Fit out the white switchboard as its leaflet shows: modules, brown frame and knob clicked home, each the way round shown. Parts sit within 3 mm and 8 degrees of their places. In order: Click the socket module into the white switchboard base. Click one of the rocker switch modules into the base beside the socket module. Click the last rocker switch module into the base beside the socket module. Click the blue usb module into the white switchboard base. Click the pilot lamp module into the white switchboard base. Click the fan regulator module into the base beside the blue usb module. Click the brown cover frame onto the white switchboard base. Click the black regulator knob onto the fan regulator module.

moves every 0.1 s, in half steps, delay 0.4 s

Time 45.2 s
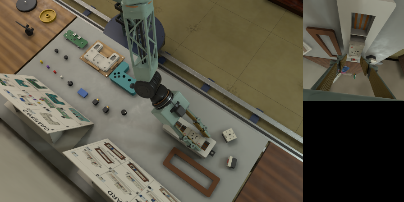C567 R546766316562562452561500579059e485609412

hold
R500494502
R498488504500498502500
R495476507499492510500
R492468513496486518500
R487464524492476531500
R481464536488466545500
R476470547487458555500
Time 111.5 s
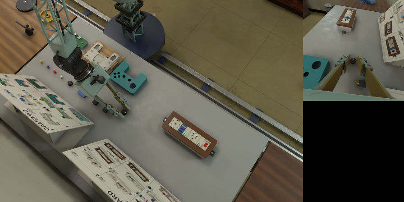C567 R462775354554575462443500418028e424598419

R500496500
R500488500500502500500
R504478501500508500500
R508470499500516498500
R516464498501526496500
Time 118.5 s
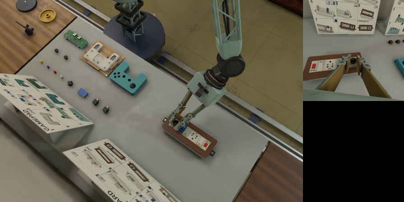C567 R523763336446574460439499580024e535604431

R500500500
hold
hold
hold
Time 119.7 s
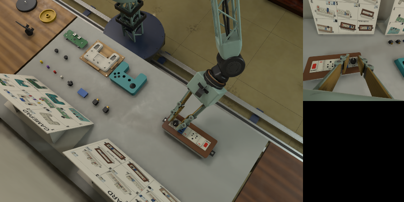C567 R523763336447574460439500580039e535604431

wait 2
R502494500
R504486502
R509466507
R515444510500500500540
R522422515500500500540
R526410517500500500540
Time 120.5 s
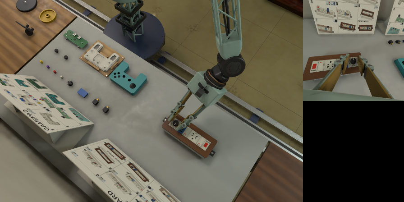C567 R523762336446574460439499580039e535604431

R524412519502502500540
R520422517502502500540
R515448512502502502540
R509470507502502502533
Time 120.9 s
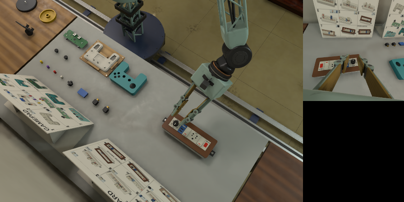C567 R527749339447574459439500579043e535595435

R504492502
R500498500
hold
hold
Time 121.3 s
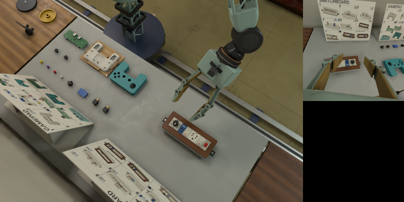C567 R531735342447574459439500579099e535583442

hold
hold
hold
hold
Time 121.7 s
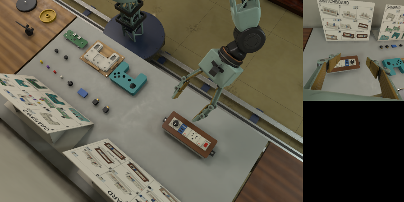C567 R531734342446574460439499580110e536583443

hold
hold
hold
hold
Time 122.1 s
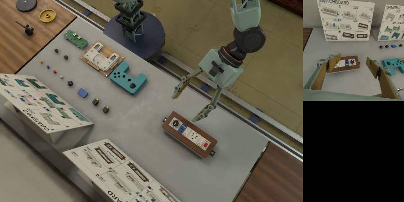C567 R531734342446574460439499580111e536583443

hold
hold
hold
hold
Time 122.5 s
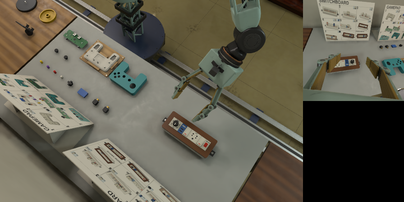C567 R531734342446574460439499580111e536583443

done
